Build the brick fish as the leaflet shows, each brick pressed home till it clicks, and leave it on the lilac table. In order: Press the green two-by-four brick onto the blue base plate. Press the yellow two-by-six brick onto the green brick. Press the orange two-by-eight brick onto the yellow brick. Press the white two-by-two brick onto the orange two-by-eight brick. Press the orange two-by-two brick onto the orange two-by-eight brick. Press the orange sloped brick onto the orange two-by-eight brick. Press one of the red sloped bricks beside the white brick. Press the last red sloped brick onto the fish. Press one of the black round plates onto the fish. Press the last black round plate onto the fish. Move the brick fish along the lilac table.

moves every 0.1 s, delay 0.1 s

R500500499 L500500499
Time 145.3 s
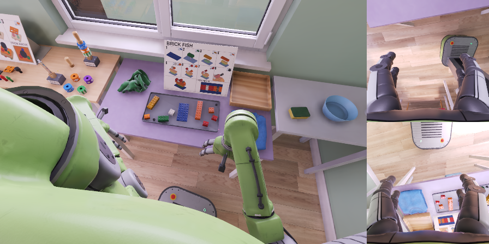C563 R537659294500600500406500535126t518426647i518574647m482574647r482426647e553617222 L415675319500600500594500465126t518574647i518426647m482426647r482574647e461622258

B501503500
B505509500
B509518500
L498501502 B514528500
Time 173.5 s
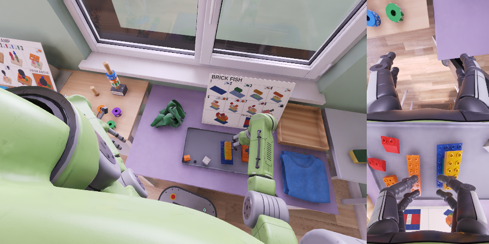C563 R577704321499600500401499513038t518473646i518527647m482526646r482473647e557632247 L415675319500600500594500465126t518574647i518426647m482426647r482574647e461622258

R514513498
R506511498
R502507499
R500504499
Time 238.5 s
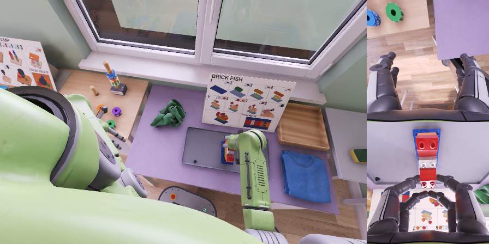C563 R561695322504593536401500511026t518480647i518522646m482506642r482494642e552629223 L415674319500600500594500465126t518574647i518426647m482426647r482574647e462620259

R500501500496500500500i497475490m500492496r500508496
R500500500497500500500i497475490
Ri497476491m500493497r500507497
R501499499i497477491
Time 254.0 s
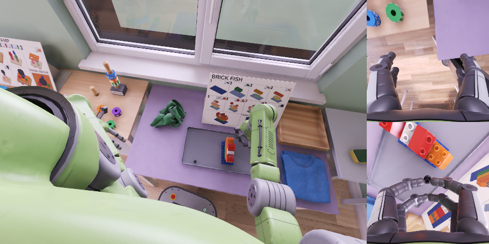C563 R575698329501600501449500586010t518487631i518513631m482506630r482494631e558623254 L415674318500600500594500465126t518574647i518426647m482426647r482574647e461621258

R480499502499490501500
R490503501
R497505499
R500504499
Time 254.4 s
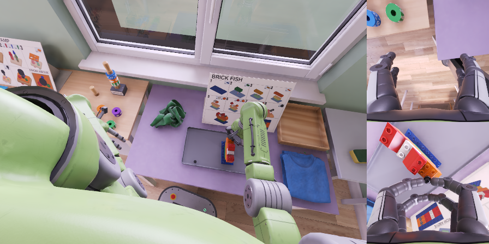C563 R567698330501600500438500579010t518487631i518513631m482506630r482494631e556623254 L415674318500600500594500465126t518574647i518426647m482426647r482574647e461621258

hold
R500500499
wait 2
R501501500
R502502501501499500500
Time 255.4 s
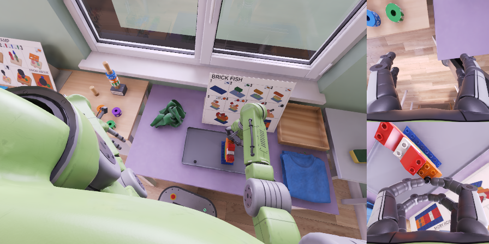C563 R567700330500600501438500578010t518487630i518513631m482506630r482494631e556623255 L415674318500600500594500465126t518574647i518426647m482426647r482574647e461621258

hold
hold
hold
R500499498
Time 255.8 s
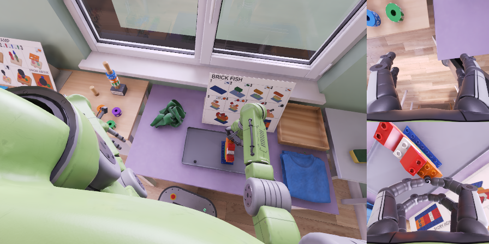C563 R568701330500600501438500578010t518487630i518513631m482506630r482494631e556624255 L415674319500600500594500465126t518574647i518426647m482426647r482574647e461621258

R500498498
hold
hold
hold
R500500499
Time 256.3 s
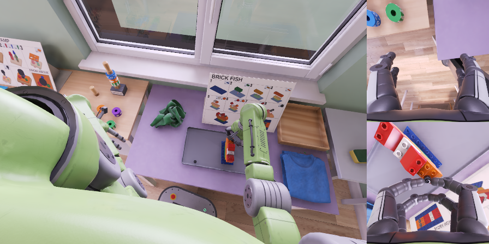C563 R567700330500600501438500578010t518487630i518513631m482506630r482494631e556624254 L415674318500600500594500465126t518574647i518426647m482426647r482574647e461621258

R500501499
R500502499
hold
hold
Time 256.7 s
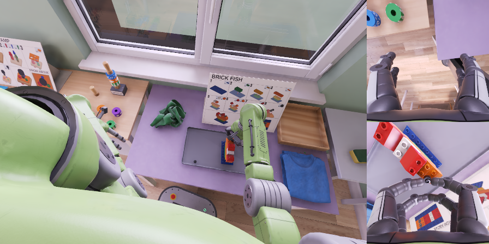C563 R567701330500600501438500578010t518487630i518513631m482506630r482494631e556624255 L415674319500600500594500465126t518574647i518426647m482426647r482574647e461621258

hold
R500502499
R500504499
R500505498
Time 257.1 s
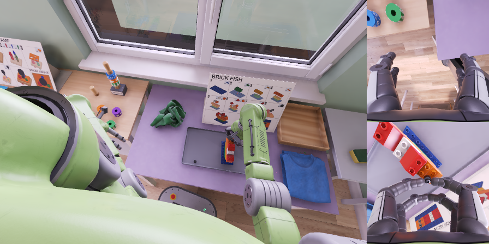C563 R568701330500600501438500578010t518487630i518513631m482506630r482494631e556624255 L415674319500600500594500465126t518574647i518426647m482426647r482574647e462621258

R500505498
R500505498
hold
R500505498
hold
R500503498
R500502498
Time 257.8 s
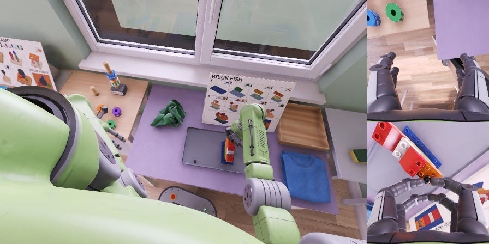C563 R567701331500600501438499578010t518487630i518512630m482506630r482494631e556624255 L415674319500600500594500465126t518574647i518426647m482426647r482574647e462621258

hold
R500501498
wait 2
Rt500503499i500495498m500495498r500505498
R500500498t500499500i500499500m500499500r500501500
Ri500501500m500501500r500499500
Rt500498500i500502500m500502500r500498500
R500498499t500497500i500503500m500502499r500498499
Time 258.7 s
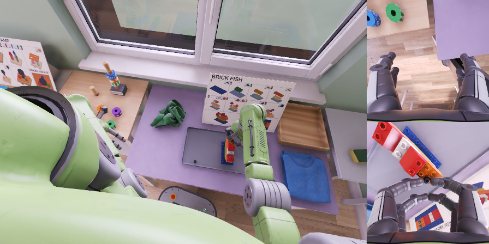C563 R567701330500600501438500578011t518486630i518513630m482507631r482493631e556624254 L415674318500600500594500465126t518574647i518426647m482426647r482574647e461621258

R500496499t500497500i500504500m500503499r500497499
R500491499t500492500i500509500m500512499r500488499
R499487498t500495500i500506500m500512500r500488500
R492483496500497500500t500498500
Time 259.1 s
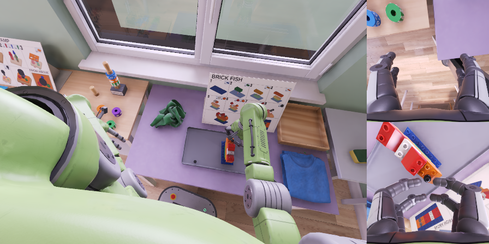C563 R567698330500600501438499578025t518479630i518520630m482516630r482484630e556623254 L415674318500600500594500465126t518574647i518426647m482426647r482574647e461621258

R482482492499492500500
R468488486499486500500
R457495481500482500500
R452502479500480501500e490507479 Le500499500
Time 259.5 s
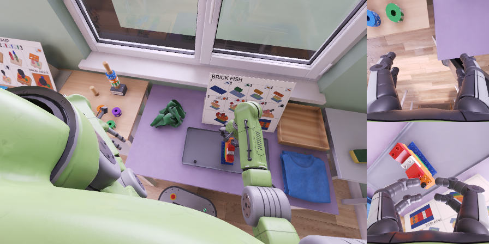C563 R554693324501600501424500565025t518480630i518521630m482520630r482480631e552622247 L415674318500600500594500465126t518574647i518426647m482426647r482574647e461621258

R451506479500480501500
R452510479499480500500
R453513480499480500500
R455519480500480501500
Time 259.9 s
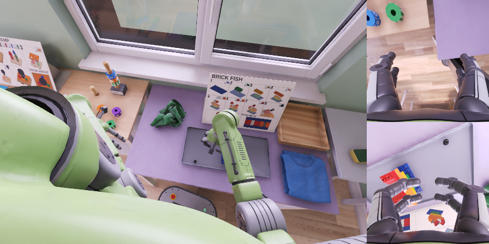C563 R534696316501600500408501540025t518480630i518521630m482520630r482480631e549625241 L415674319500600500594500465126t518574647i518426647m482426647r482574647e462620258

R458525481500482501500
R466529485500486501500
R475531489500489501500
R486528493
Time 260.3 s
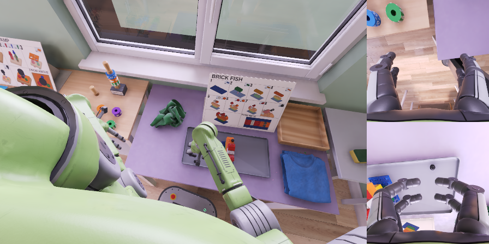C563 R519708309501600500402501519025t518480630i518521630m482520630r482480631e547628240 L415674319500600500594500465126t518574647i518426647m482426647r482574647e462620258

R494521497500497501500
R498514499
R500508499
R501504499
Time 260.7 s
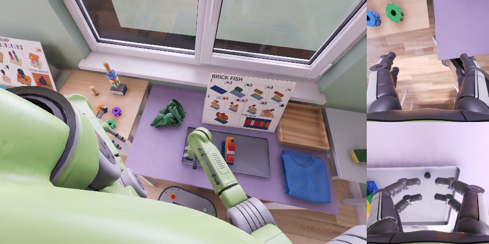C563 R517715309501600500401501516025t518480630i518521630m482520630r482480631e546630241 L415674318500600500594500465126t518574647i518426647m482426647r482574647e462620258

R500502499
hold
hold
hold
R501503500
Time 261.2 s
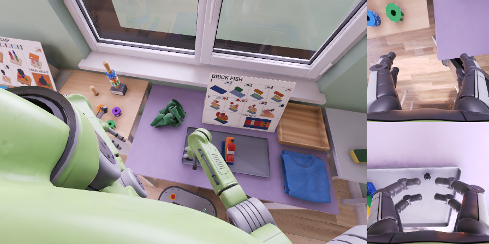C563 R517716309500600500401500516025t518480630i518521630m482520630r482480631e546630241 L415674319500600500594500465126t518574647i518426647m482426647r482574647e462620258

R501508501
R501511500
R500512500
R500510499
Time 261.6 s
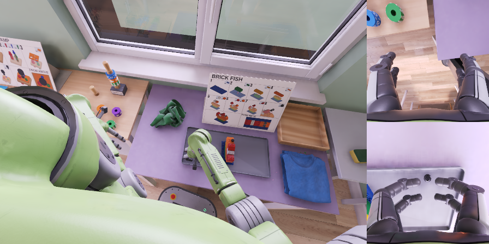C563 R517720309500600500401500516025t518480630i518521630m482520630r482480631e545631242 L415674319500600500594500465126t518574647i518426647m482426647r482574647e462620258

R500506499
hold
hold
hold
Rt500506500i500495500m500495500r500505500
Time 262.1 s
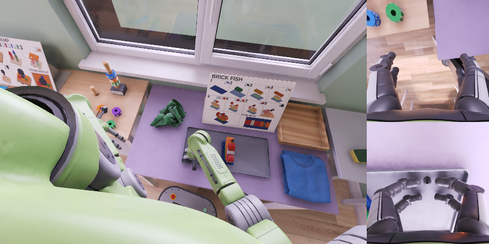C563 R517722309500600500401500516025t518480630i518521630m482520630r482480631e545631243 L415674319500600500594500465126t518574647i518426647m482426647r482574647e462620258

hold
Ri500495500m500495500r500505500
R500500499500500501500t500503500i500495500m500495500r500505500
Ri500495500m500495500r500505500
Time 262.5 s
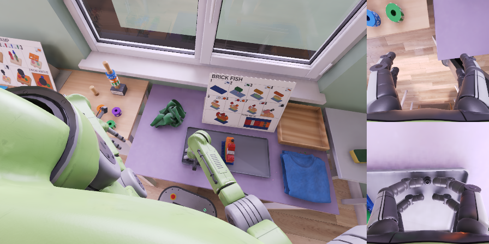C563 R517722309500600500401500516014t518486630i518515630m482515630r482485631e545631243 L415674319500600500594500465126t518574647i518426647m482426647r482574647e462620258

Rt500502500i500495500m500495500r500505500
Rt500498500i500501500m500495500r500505500
Ri500501500m500495500r500505500
Rm500495500r500505500
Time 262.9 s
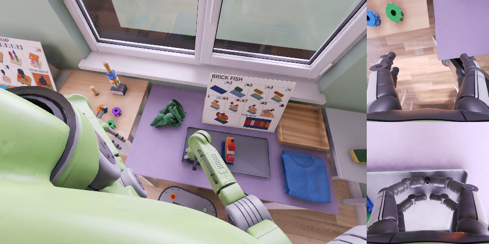C563 R517722309500600500401500516013t518485630i518514631m482509631r482491631e545631243 L415674319500600500594500465126t518574647i518426647m482426647r482574647e462620258

Rm500495500r500505500
Rt500503500i500497499m500498499r500502499
Rt500506499i500493497m500495497r500505497
Rt500506500i500495500m500497499r500503499
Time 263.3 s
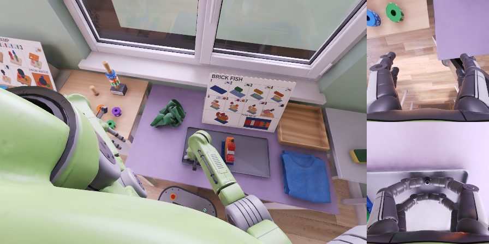C563 R517722309499600500401500516012t518486630i518514631m482507631r482493631e545631243 L415674319500600500594500465126t518574647i518426647m482426647r482574647e462620258

Rt500501500i500498499m500497499r500503499
Rt500503498i500495497m500494497r500506497
hold
Rt500504497i500494497m500493496r500507496
R501499499t500504498
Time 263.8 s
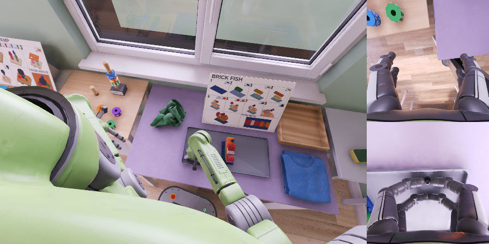C563 R517722309499600500401500516010t518487630i518513630m482506631r482494631e545631243 L415674319500600500594500465126t518574647i518426647m482426647r482574647e462620258

R501496499
R500492500
R500485500t500505498i500493497m500492496r500508496
R502477499t500506497i500492496m500491495r500509495
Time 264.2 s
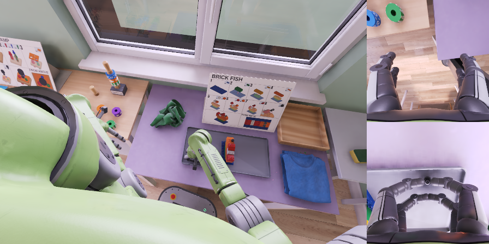C563 R517719309499600500401499516010t518487630i518513630m482506631r482494631e545631242 L415674319500600500594500465126t518574647i518426647m482426647r482574647e462620258

R511471504500494500500
R524468512500485500500i500490495r500510494
R537468519500477499500
R546469524500470499500
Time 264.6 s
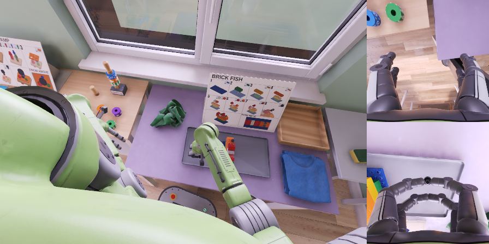C563 R524707313499600501400499501010t518487631i518513631m482506631r482494631e547628241 L415674319500600500594500465126t518574647i518426647m482426647r482574647e462620258

R552473527500466500500
R555476529500464499500
R552481527500467499500
R544488523500472499500
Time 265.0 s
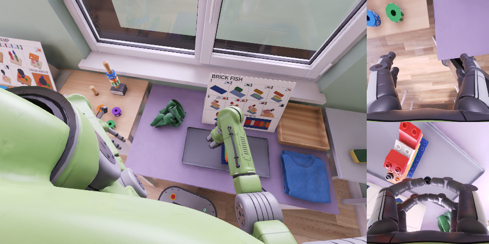C563 R546696325499600500412499453010t518487631i518513631m482506631r482494631e550626247 L415674319500600500594500465126t518574647i518426647m482426647r482574647e461620258

R531497516500480499500
R516508507500489499500
R505512502
R501510499
